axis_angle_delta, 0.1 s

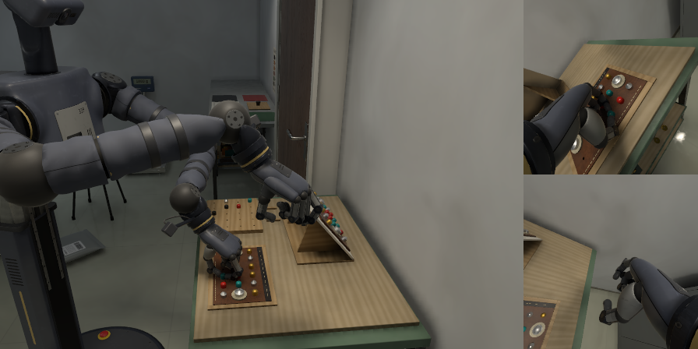R 699 -220 254, 0 0 -100, 100 0 0, 28, tips 16 17 107, 16 77 108, 6 43 74, -10 40 66, -21 39 59. L 532 -99 13, 0 0 -100, -99 16 0, 3, tips 17 -34 106, 18 -58 107, 6 -45 62, -10 -43 56, -22 -42 51. Base. Camera 782 -857 625, -19 90 -39, 98 21 1

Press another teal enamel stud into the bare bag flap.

right position: 0.1 0.0 0.0; rotation: 0.37 0.92 0.09 0.1; gripper: 2.8; thumb: 0.0 0.0 -0.1; index: 0.0 0.0 0.0; middle: 0.0 0.0 0.0; ring: 0.0 0.0 0.0; little: 0.0 0.0 -0.1
left position: 0.0 0.0 0.1; rotation: 0.56 0.82 -0.15 0.4; gripper: 0.6; thumb: 0.0 0.3 0.0; index: 0.0 -0.2 0.0; middle: 0.0 0.1 0.1; ring: 0.0 0.1 0.0; little: 0.0 0.0 0.0
base: 0.0 0.0 0.0
